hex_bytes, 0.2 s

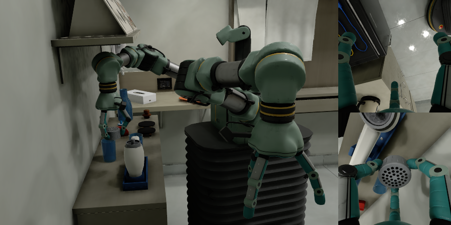R -217 369 1077, 0 100 0, -99 0 -17, 50, tips 0 -33 145, 28 16 146, -29 17 146. L 186 323 551, 0 100 0, -24 0 97, 142, tips 0 82 147, 71 -41 147, -71 -41 147. Base. Camera 545, -1 27 96, 100 4 0

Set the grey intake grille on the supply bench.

76589F92680E8009CCBFC800800800800800800800800800800800800800800800000800800800800800800800800800800800800
